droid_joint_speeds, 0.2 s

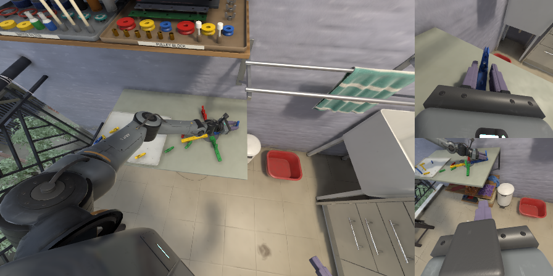R joints -15 113 -56 127 35 27 57, 310 -327 229, 49 76 -43, 84 -55 0, 0. L joints 53 33 -98 55 14 4 -107, 701 206 33, 78 -45 -44, -53 -84 -7, 28. Torso joints 514. Base. Camera 209 40 807, 35 29 -89, 63 -77 0

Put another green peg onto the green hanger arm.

[0.00, -0.01, 0.01, 0.00, -0.01, 0.00, 0.00, 1.00, 0.04, 0.16, -0.01, 0.26, -0.02, -0.09, -0.02, 0.70, 0.000, 0.000, 0.000, 0.00]
